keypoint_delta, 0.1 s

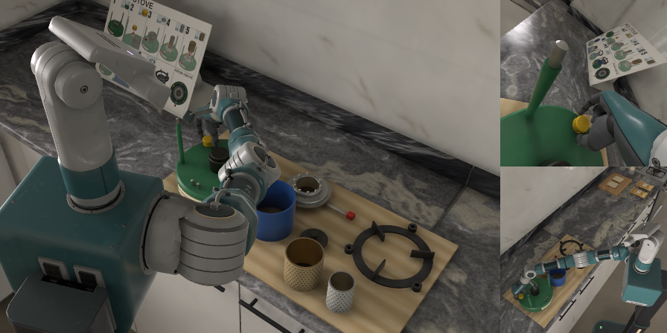R -121 1059 1264, 0 100 0, -49 0 87, 20, tips 6 22 125, 24 70 126, 7 45 69, -10 42 62, -21 41 56. Base. Camera 1150, 0 68 74, 100 0 0

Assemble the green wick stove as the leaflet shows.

R500500500494500511506500490t490510500i509491500m500500499r500500500l500500500
